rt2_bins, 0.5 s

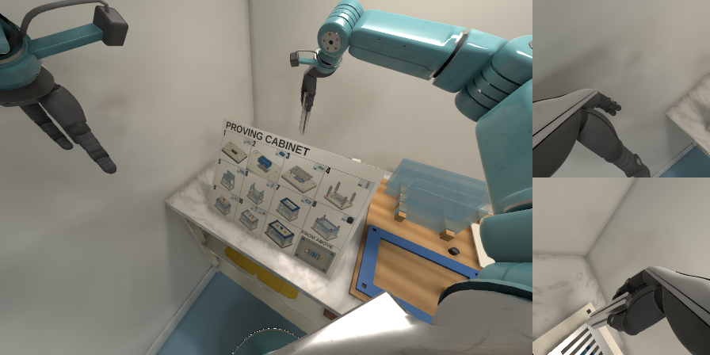R 626 -356 267, 0 0 -100, 93 -38 0, 19, tips 15 29 124, 24 63 125, 6 63 125. L 458 142 343, 0 0 -100, -82 -57 0, 96, tips 15 12 123, 21 -106 124, 4 -106 125. Base. Head -22 46. Camera 157 -28 508, 65 -26 -72, -37 -93 0

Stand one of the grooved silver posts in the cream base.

0 128 128 128 128 128 128 244 128 128 128 128 128 128 128 128 128 128 128 128 128 128 128 0 128 128 128 128 128 128 128 128 128 135 136 137 128 128
